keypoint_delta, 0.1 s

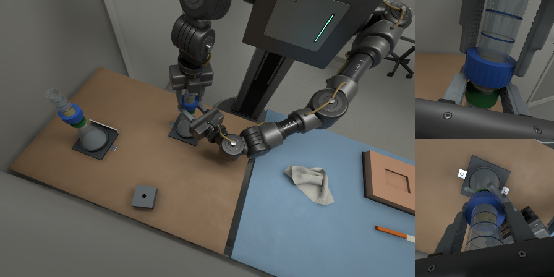R 1 483 384, 0 100 0, 97 0 26, 54. L -6 525 391, -68 0 74, 74 0 68, 42. Camera 685, 11 89 45, 99 -12 0

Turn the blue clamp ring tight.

R500500501507500515493500482 L500500500493500494507500507
